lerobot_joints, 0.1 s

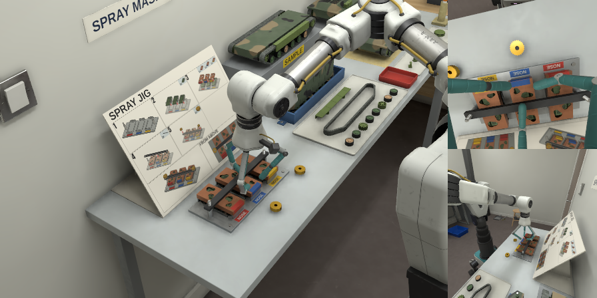R joints 107 23 -108 115 93 -73 31, 518 11 835, 0 0 -100, 52 85 0, 44, tips 0 -28 167, 25 14 167, -25 14 167. Torso joints 278. Base. Camera -201 721 1745, 60 -52 -61, -69 -72 -5
{"j1.pos": 107.0, "j2.pos": 23.4, "j3.pos": -108.4, "j4.pos": 114.9, "j5.pos": 93.4, "j6.pos": -73.3, "j7.pos": 30.6, "grip.pos": 25, "thumb_x.pos": 0.0, "thumb_y.pos": -28.1, "thumb_z.pos": 167.3, "index_x.pos": 24.8, "index_y.pos": 14.2, "index_z.pos": 167.4, "middle_x.pos": -24.6, "middle_y.pos": 14.3, "middle_z.pos": 167.5, "t1.pos": 278.3, "forward.pos": 0.0, "left.pos": 0.0, "turn_left.pos": 0.0}

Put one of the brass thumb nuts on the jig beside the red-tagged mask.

{"j1.pos": 107.1, "j2.pos": 25.1, "j3.pos": -108.2, "j4.pos": 120.6, "j5.pos": 92.0, "j6.pos": -73.3, "j7.pos": 3.4, "grip.pos": 25, "thumb_x.pos": 0.0, "thumb_y.pos": -27.6, "thumb_z.pos": 167.2, "index_x.pos": 24.3, "index_y.pos": 13.8, "index_z.pos": 167.3, "middle_x.pos": -24.1, "middle_y.pos": 13.9, "middle_z.pos": 167.4, "t1.pos": 278.0, "forward.pos": -0.1, "left.pos": 0.1, "turn_left.pos": 0.0}
